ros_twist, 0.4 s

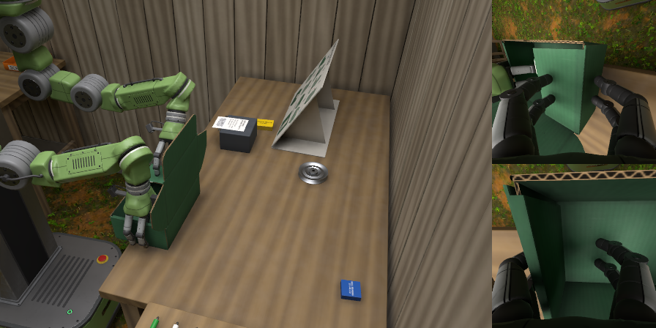R 541 -143 800, 0 -6 -100, 5 100 -6, 66, tips 18 -41 147, 18 41 147, -18 42 147, -18 -40 147. L 543 50 859, -1 -57 -82, 6 82 -57, 63, tips 18 38 146, 18 -41 147, -18 -39 147, -18 38 146. Base. Camera 973 -842 1640, -17 77 -61, 98 22 0

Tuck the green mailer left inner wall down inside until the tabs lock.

right_twist: {linear: {x: 0.000, y: 0.000, z: 0.000}, angular: {x: 0.00, y: 0.00, z: 0.00}}
right_gripper: {position: 0.072}
right_thumb: {thumb_x: 0.000, thumb_y: 0.000, thumb_z: 0.000}
right_index: {index_x: 0.000, index_y: 0.000, index_z: 0.000}
right_middle: {middle_x: 0.000, middle_y: -0.004, middle_z: -0.003}
right_ring: {ring_x: 0.000, ring_y: 0.000, ring_z: 0.000}
left_twist: {linear: {x: -0.016, y: -0.013, z: -0.025}, angular: {x: 0.66, y: -0.22, z: 0.08}}
left_gripper: {position: 0.061}
left_thumb: {thumb_x: 0.000, thumb_y: 0.000, thumb_z: 0.000}
left_index: {index_x: 0.000, index_y: 0.005, index_z: -0.001}
left_middle: {middle_x: 0.000, middle_y: 0.000, middle_z: 0.000}
left_ring: {ring_x: 0.000, ring_y: 0.000, ring_z: 0.000}
cmd_vel: {linear: {x: 0.000, y: 0.000}, angular: {z: 0.000}}
